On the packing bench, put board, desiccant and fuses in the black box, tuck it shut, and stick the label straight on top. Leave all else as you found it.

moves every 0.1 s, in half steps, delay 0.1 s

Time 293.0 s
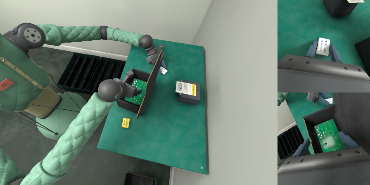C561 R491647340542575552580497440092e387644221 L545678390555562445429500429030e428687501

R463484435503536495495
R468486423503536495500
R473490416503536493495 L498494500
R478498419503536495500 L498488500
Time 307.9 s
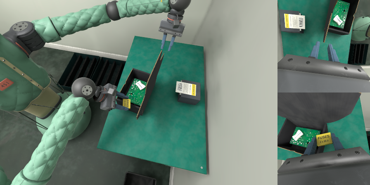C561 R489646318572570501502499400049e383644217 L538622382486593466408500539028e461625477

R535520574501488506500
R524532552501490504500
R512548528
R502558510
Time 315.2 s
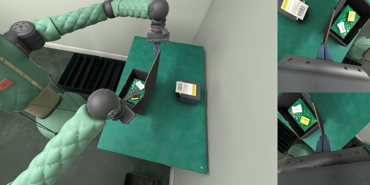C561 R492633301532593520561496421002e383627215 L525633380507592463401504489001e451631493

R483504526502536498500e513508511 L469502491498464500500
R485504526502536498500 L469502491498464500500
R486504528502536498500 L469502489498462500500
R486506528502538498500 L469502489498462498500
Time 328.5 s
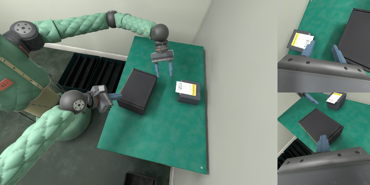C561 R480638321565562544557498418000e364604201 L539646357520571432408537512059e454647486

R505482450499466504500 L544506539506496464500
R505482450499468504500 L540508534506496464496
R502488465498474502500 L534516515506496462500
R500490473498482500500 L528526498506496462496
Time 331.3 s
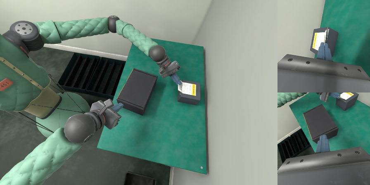C561 R482634308548564560579500438000e358612196 L562658350562552441444582513000e455654482

hold
hold
hold
hold
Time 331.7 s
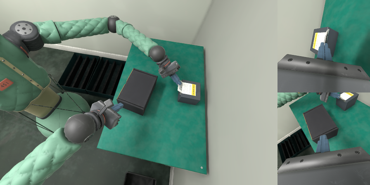C561 R482634308548564560579500438000e358612196 L562658350563551441445582513000e455654483

hold
L496496501
L494488501
L492472502
L488458503
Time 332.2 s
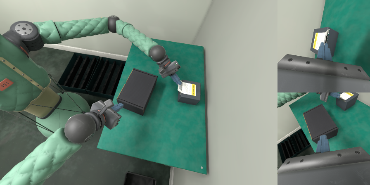C561 R482635308548564560579500438000e358612196 L562657350562552441444582513000e455654483

L484444502
L484436502
L486428501
L488426501
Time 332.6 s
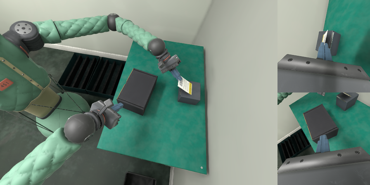C561 R482634308548564560579500438000e358612196 L559644351562552441444582514000e456649483

L490442500
L492462502
L496478501
hold
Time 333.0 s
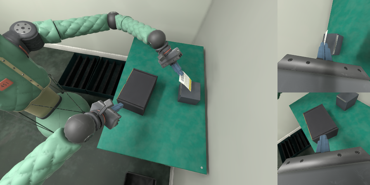C561 R482634308548564560579500438000e358612196 L558635351562552441444582514000e456646482

hold
hold
L477494497
L454492496500504500500
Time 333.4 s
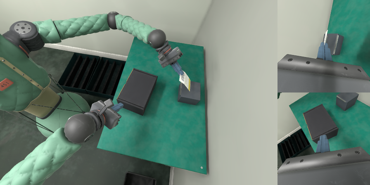C561 R482634308548564560579500438000e358612196 L558635351562552441444582514000e456646482

L423490495500506500500
L402488493500508500500e482496531
L390486492500510498500e479492535
Re510504506 L387486491500510500500
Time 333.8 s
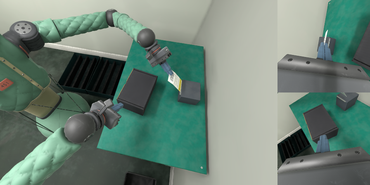C561 R482634308548564560579500438000e358612196 L541634350559552438445582516000e453645488

L387490491500510500500
R500498500 L385488491500510500500
R506502509500498500500 L385488491500510500500
R517504521500496500500 L390488492500510500500
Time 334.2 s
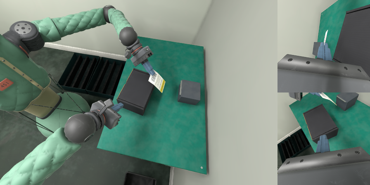C561 R482634309548564560579500438000e358612196 L517632348555552435447582520000e448643496

R534510540500492500500 L410502494500508500500
R546518557500488500500 L431518495500506502500
R556522565500484500500 L456534498
R556520567500484500500 L474542502
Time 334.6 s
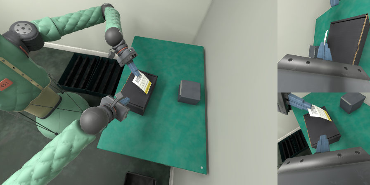C561 R492638320542565564584500446000e372616205 L500636348552552432447582522000e443644502

R554520568500486500500e577532569 L479540505
R554518568500486498500e574530572 L475534508
R553516564502486498500e573532576 L479528507
R551518560502486500500 L480526504
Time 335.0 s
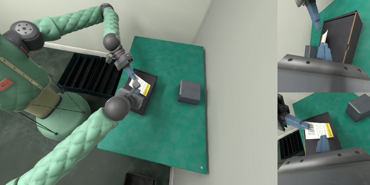C561 R503643333535565568589500454000e383620216 L496643349552552432447582522000e441645505

R539514546500490500500 L488520503
R525506529500494498500 L492512502
R509500512
hold
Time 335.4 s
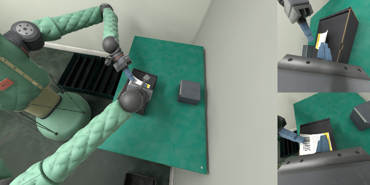C561 R511646342530564570592500460000e393624227 L494648350552552432447582522000e439646506

hold
R498498498500500500500
R498498500 L498498500
hold
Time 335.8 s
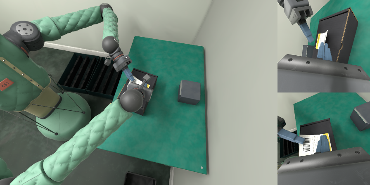C561 R511646342530564570592500460000e393624228 L494648350552552432447582522000e439646507

hold
L498498498
hold
hold
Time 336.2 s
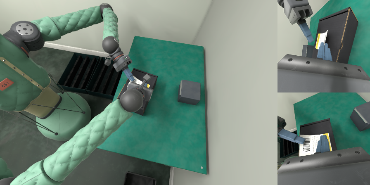C561 R511646342530564570592500460000e393624228 L494648350552552432447582522000e439646507

hold
R498500498
R498506498
R500516498
R500522498
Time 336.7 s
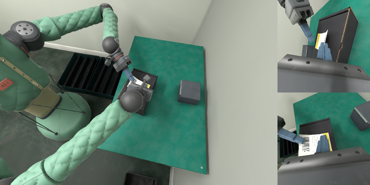C561 R511647342530564570592500460000e393625228 L494648350552552432447582522000e439646507

R500524498
R500524498 L498496500500500498510
R500518498 L496494501
R498510498 L496494499500500500500
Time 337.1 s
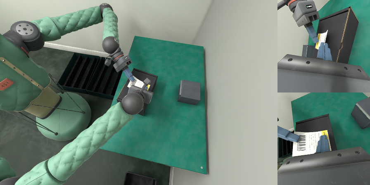C561 R512653342530564570592500460000e393629228 L494648350552552432448582522004e439646507

R498504498 L496494499
hold
L496494501
L495494503
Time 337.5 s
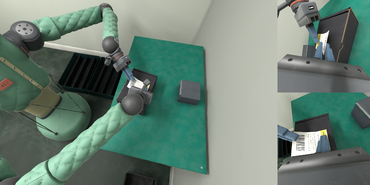C561 R512653341531564571592500460000e393629228 L494647350552552432447582522010e439646507

L494496508
L488496511
R498504500 L480496521
R496504501 L472494531500500500504
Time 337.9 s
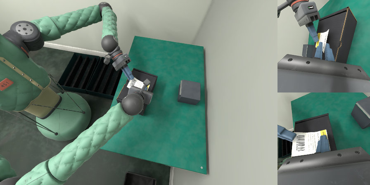C561 R512653341531564571592500460000e393629228 L492647353552552432447582522010e436644510

R491504504 L465490545
R483504506 L456484551500500500519
R472504511 L450472560
R462506515 L446462568500500500516
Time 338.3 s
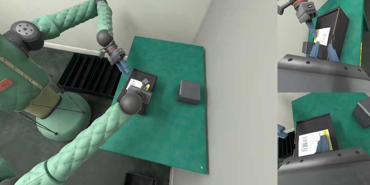C561 R510653342531564571592500460000e393629227 L485645362552552432447582522029e428640518

R457504518 L446458570
R455504518 L446460568500502500505
R457506518 L458468550
R457506518 L473478533
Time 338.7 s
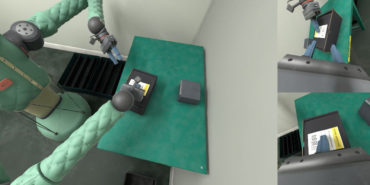C561 R501654346531564570592499460000e390628223 L474637377552551432448582522050e410628532

R455504518 L487488515
R455506518e497496497
R474504512e503498503
R497502503
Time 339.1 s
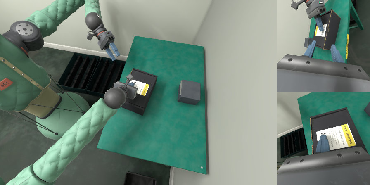C561 R493654349531564570592499460000e388626220 L471635380551551431448582522050e404624535

R524502490
R545500480
R554500476
R556500475
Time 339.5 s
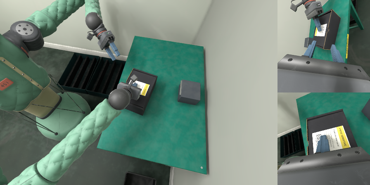C561 R500654347531564571592500460000e389627222 L472635380551551431447582522050e404624535

R552500478
R545500480
R533502484
R522502489
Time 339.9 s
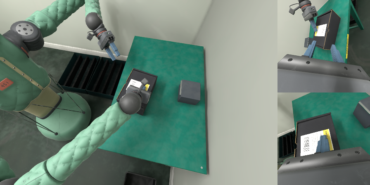C561 R511654342530564571592500461000e393630227 L472635380551551431447582522050e404624535

R511502493
R503502497
hold
hold
hold
